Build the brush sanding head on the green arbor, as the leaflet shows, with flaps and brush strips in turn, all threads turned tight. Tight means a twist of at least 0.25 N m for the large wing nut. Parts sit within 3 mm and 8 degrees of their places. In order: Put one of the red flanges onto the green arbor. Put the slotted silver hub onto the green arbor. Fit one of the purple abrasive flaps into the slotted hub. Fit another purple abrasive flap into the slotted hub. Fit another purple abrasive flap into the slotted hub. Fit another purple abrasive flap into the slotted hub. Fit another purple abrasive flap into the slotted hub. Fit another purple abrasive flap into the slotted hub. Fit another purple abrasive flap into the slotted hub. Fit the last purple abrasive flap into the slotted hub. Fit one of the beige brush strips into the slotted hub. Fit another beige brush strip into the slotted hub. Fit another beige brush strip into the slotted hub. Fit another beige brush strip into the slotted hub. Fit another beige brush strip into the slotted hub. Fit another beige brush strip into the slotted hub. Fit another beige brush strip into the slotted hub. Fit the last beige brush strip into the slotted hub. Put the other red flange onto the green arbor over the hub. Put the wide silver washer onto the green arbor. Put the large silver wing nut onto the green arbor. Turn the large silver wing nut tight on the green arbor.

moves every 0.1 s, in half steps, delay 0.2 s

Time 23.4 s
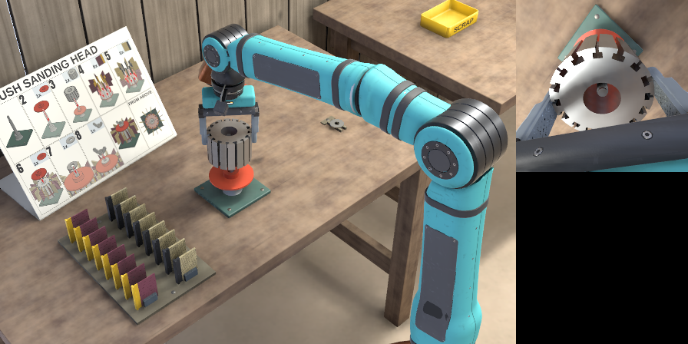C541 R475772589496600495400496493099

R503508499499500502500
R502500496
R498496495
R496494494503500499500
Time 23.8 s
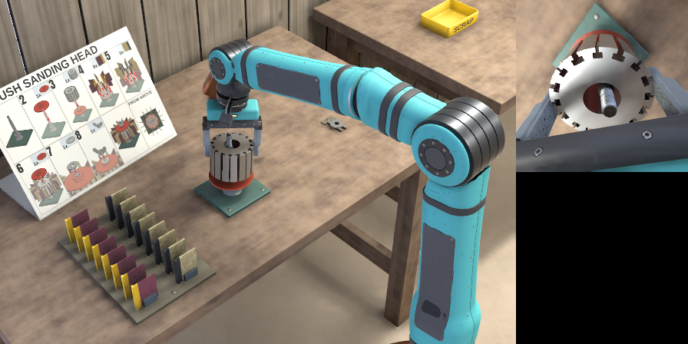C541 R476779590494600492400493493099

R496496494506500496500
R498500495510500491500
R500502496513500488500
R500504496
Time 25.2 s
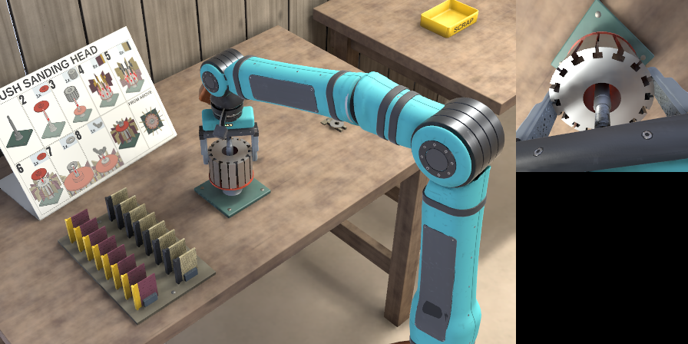C541 R475783589499600500400499493099

hold
R501482498
R501448498
R500404496499502502500
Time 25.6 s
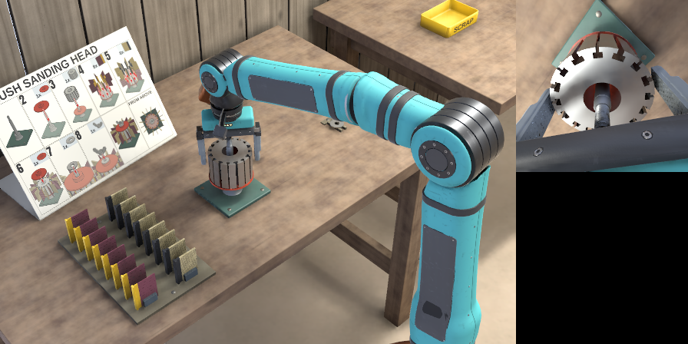C541 R475783589500600500400500493110

R497364492499506502500
R487356469500516500500
R469368433500528500500
R450404391500538500500
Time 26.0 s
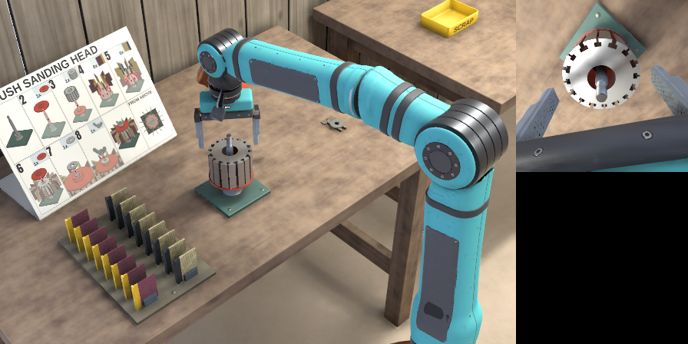C541 R474767588500600500400500495110

R432442360500544500500
R424478343500546500460
R420504337500548500460
R420522336498548499460
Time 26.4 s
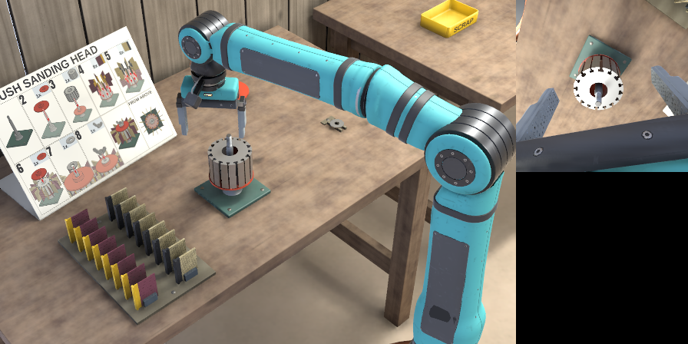C541 R466752571500600501401500516110

R422536336497548501460
R423548339497548501460
R424558342497548501469
R427568345497548501500
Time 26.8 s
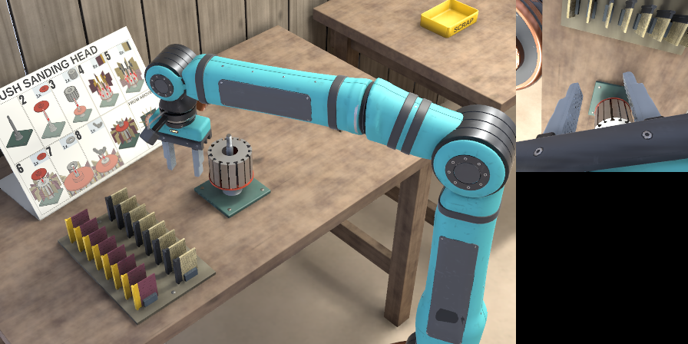C541 R452755545500600501410500543039

R430580350497546501500
R437592364497542501500
R447604387498536499500
R464602420498526499500
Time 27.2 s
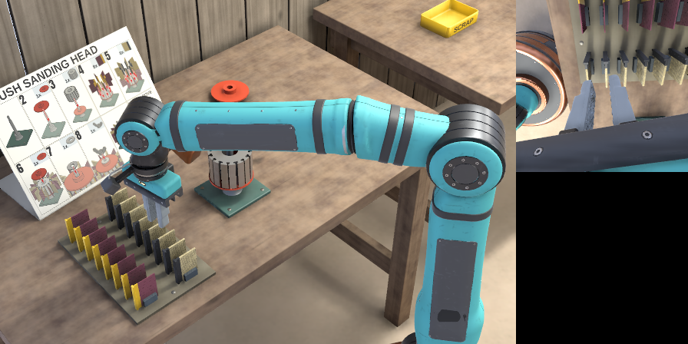C541 R440767519500600501425500566018

R481586456
R495558481499506502500
R502530496
R503510499
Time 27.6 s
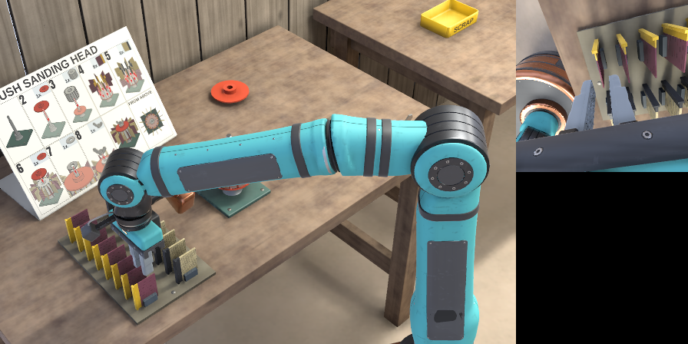C541 R433783507501600500435500576018

hold
hold
hold
R501524498
R502548496
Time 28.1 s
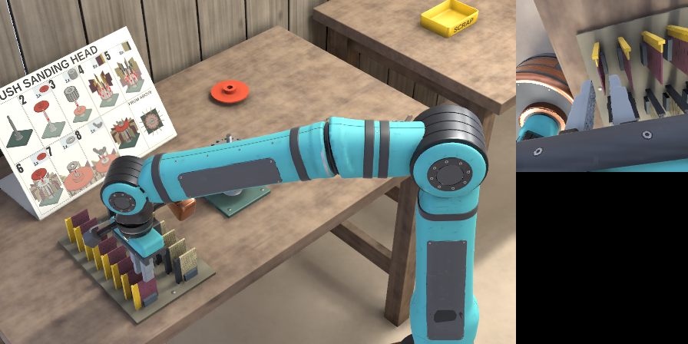C541 R433785506500600500435500576018

R502558496
R501544498
R503522499
R503508499500502500482
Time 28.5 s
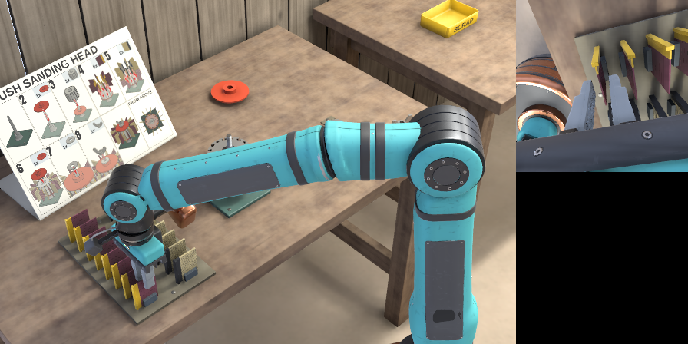C541 R433790506500600500435500576018

hold
hold
hold
R502492501
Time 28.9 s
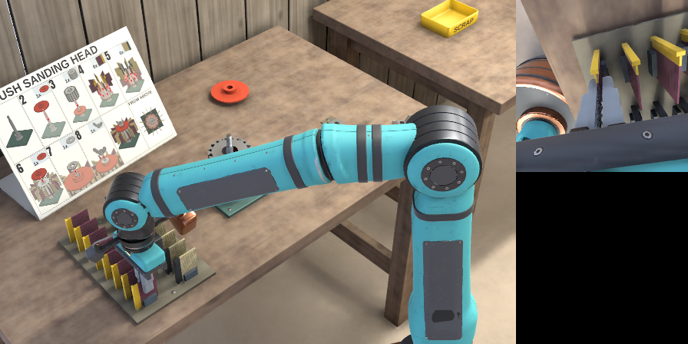C541 R433795506500600500436500577001

R502466501500498500500
R503434503500492500500
R507398514501458498500
R516380528502420496500
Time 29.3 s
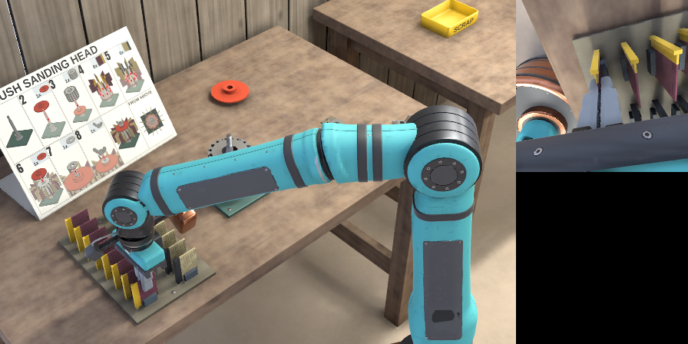C541 R433792506501600500435500576001

R524378551503388493500
R535390568503376493500
R539408583506374492500
R542422593507376494500
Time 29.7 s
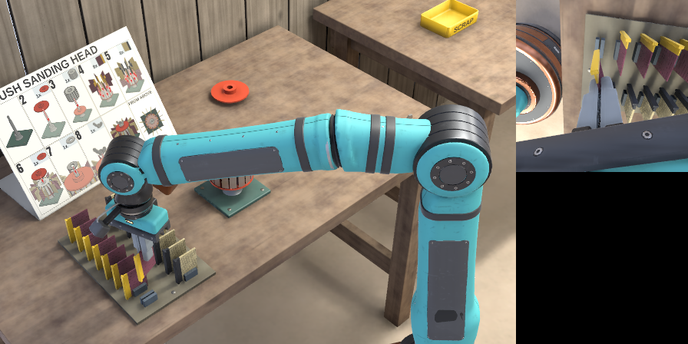C541 R436774511503600502409502541001

R544434598509378495500
R544442602510380497500
R545450601509382499500
R543458602508384501500
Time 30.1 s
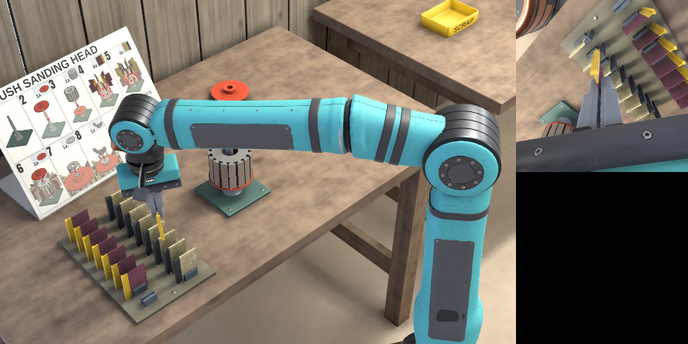C541 R442761527503600507405505471001

R543464602508384501500
R543470602509386504500
R543478600509388504500
R542482597508392506500
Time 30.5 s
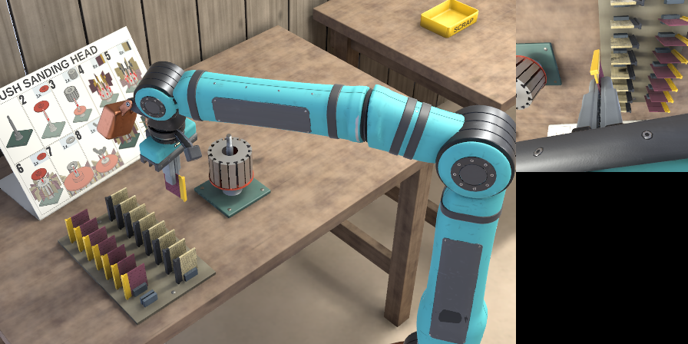C541 R449754544496599512444507418001

R542490597507394505500
R540496597506394507500
R541508595504394506500
R542526593503394508500
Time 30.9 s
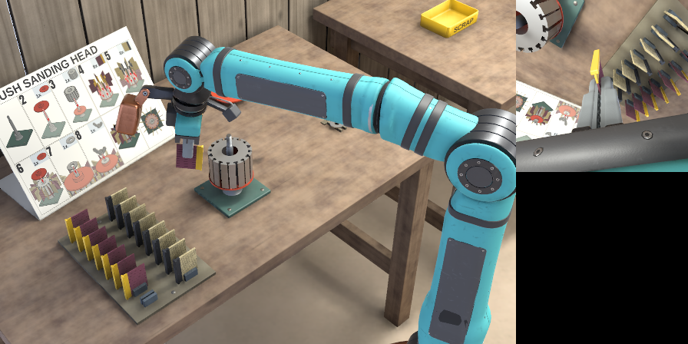C541 R455752558487599511495510401001

R538540582501408507500
R526548558502438505500
R516540530501468503500
R508524507
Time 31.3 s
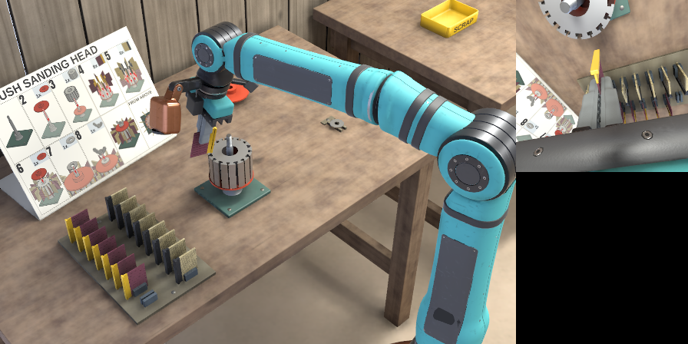C541 R462757575478598501556513419001

hold
hold
hold
R501510498
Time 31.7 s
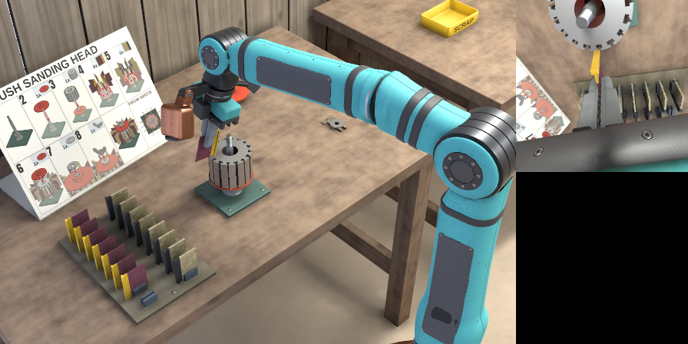C541 R463761577478597499563514424001

R503520499501500498500
R504522500500500496500
R505514498499500491500
R501510498499500480500
R494510500501500470500
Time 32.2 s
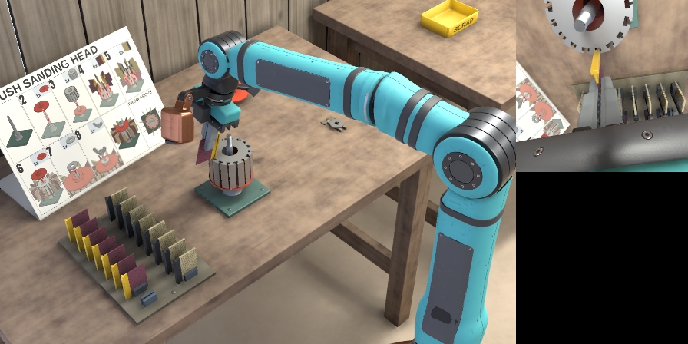C541 R463764578479598499563513424001

R491510501501500472500
R496508500501500483500
R500504500
hold
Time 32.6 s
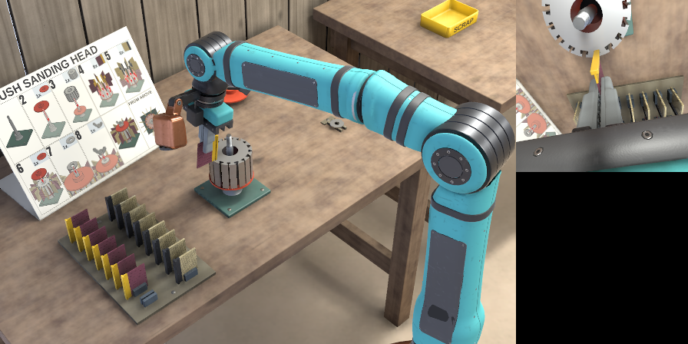C541 R462765577491600499565505424001

hold
hold
R500518500501500492500
R496538500501500487500
R496564500501500487500
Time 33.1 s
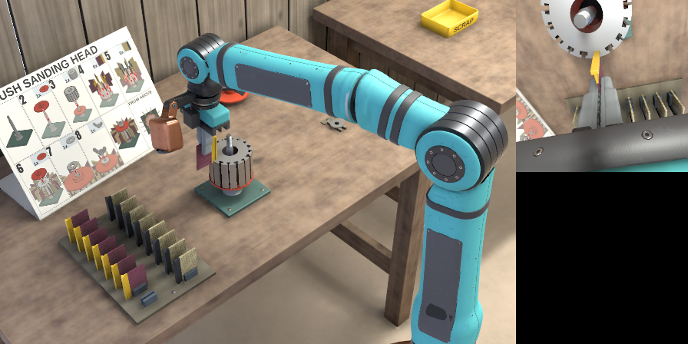C541 R462766577494600499565503424001

R498574499501500492500
R503568499
R503552499
R503530499
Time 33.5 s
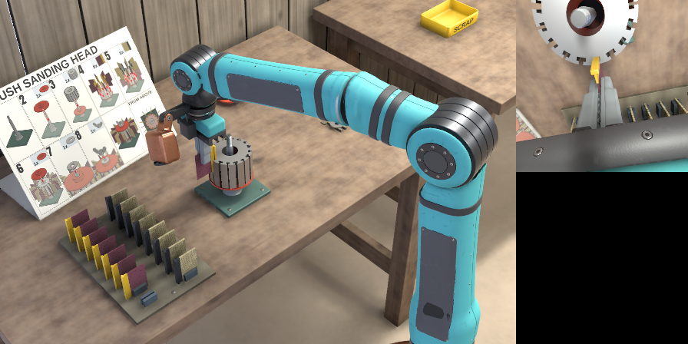C541 R461775578500600499565500424001

R503514499499500502513
hold
R503500499500500500500
hold
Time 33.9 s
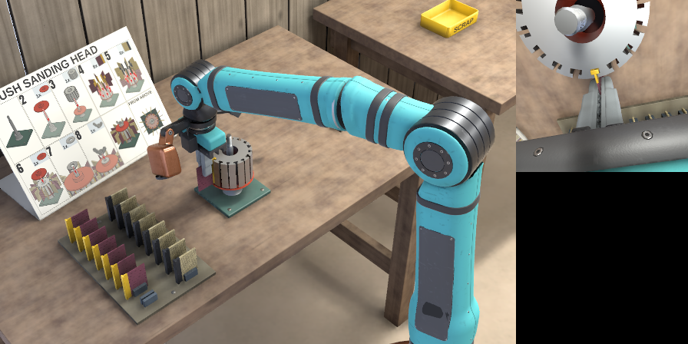C541 R461782578500600500565500424011

hold
hold
R503468499
R500440496
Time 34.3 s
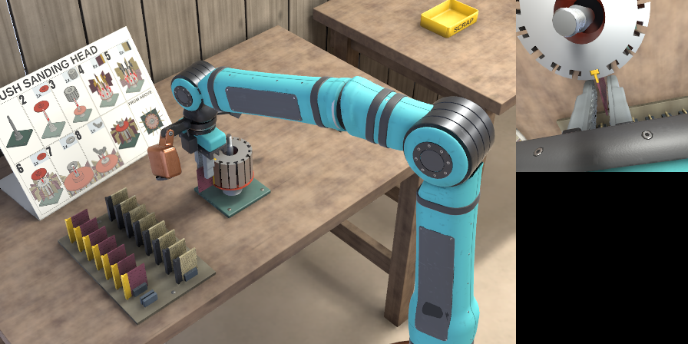C541 R461782577500600500565500424014

R491418479
R479420457
R460442419
R442466383
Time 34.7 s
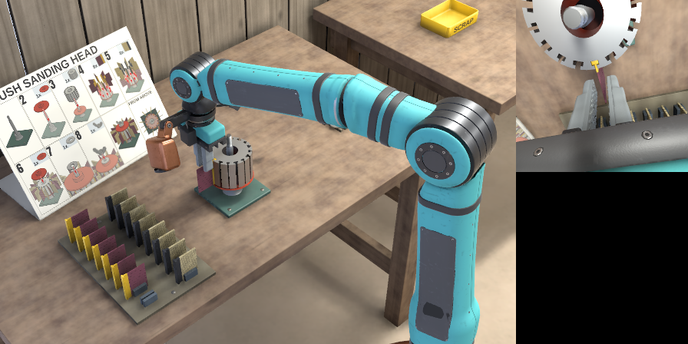C541 R461775577500600500565500424014

R428492358
R423510350500500500504
R424524348
R423532350
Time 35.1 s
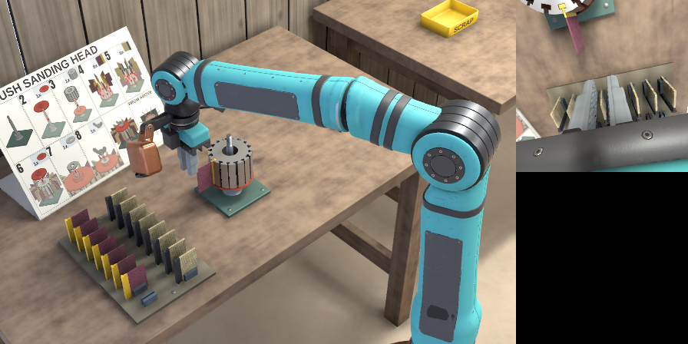C541 R452768561501600500565500424014

R425540350
R426546353
R432552364
R443554381
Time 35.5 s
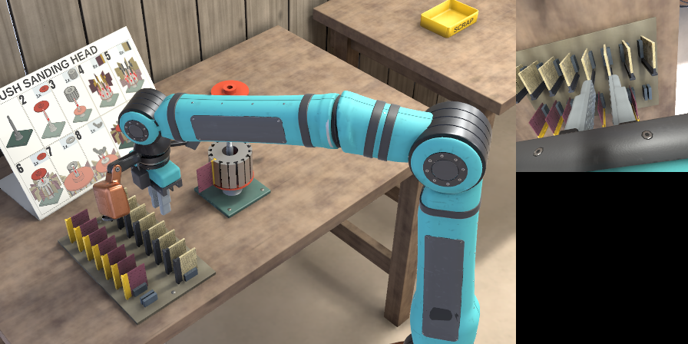C541 R439773536501600501565500424018

R461552417
R478544452
R493526480
hold
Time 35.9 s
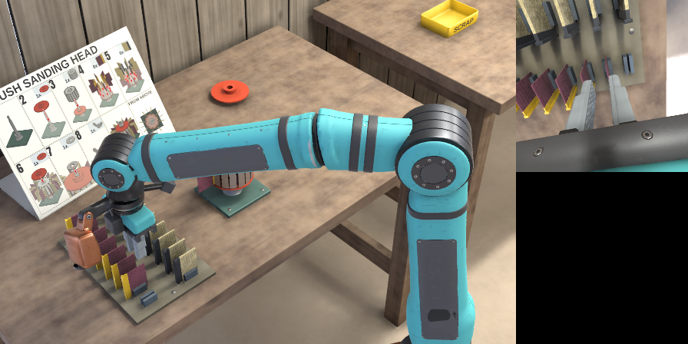C541 R429782515501600501565500424018

R501502498
hold
hold
R502524501
R503548499
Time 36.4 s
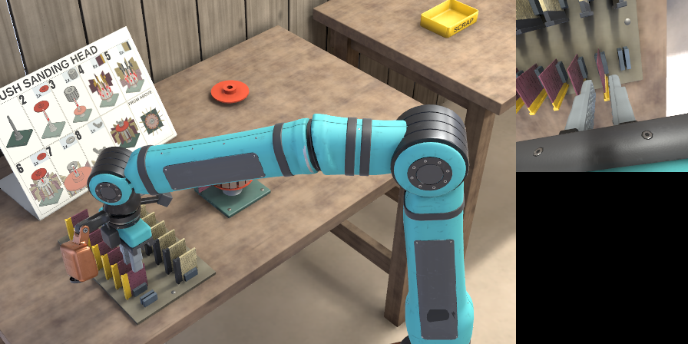C541 R427785513501600500565500424018

R503558499
R503544499
R503522499
R503506499499500502482
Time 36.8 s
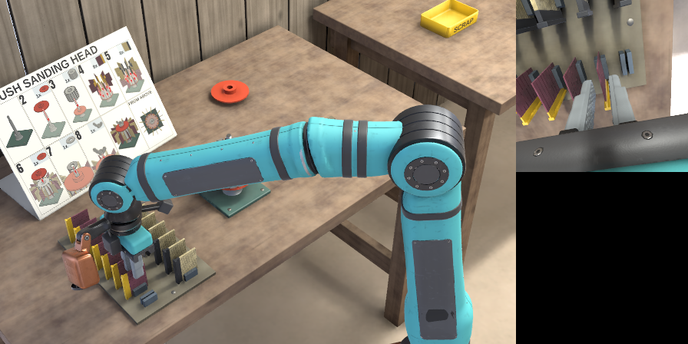C541 R427792513501600500565500424018

hold
hold
hold
R502492501
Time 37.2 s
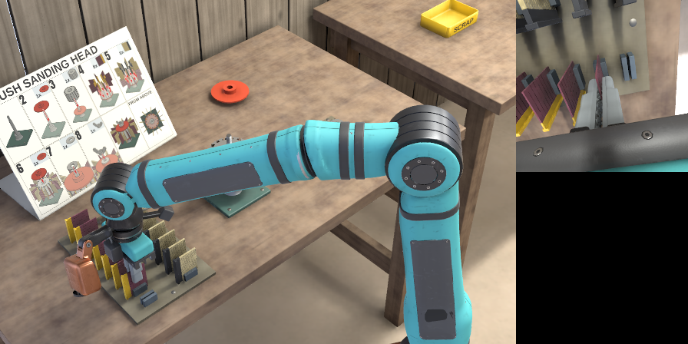C541 R427795513500600500565500424001

R502466501502502501500
R505430504502510501500
R518388520504544500500
R532364543508584497500
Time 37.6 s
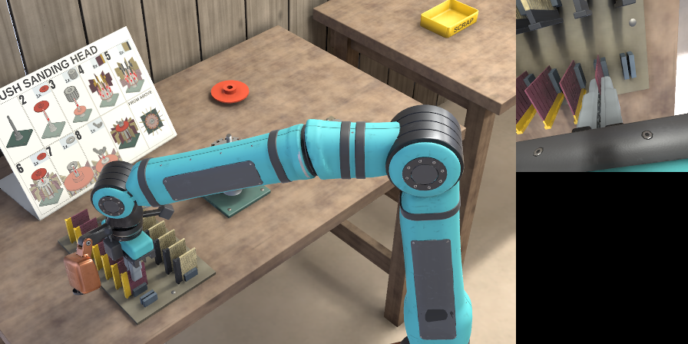C541 R427794513500600500565500424001

R556366575511620494500
R576384600510638491500
R593410620509646489500
R602432630508648486500
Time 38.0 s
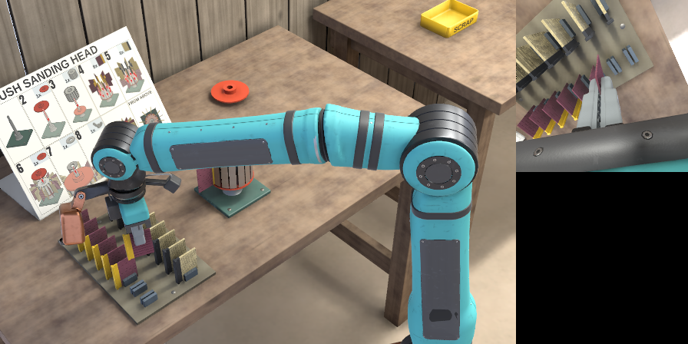C541 R433772521503600503522503403001

R606450636506648485500
R608462637502646484500
R610476638500646485500
R606486636498642484500
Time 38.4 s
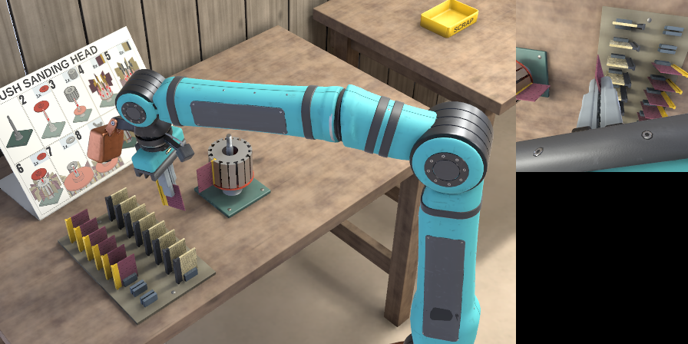C541 R449761542512599500442507419001

R599496627497626486500
R585504610496604490500
R562512580496566494500
R540518551499536497500
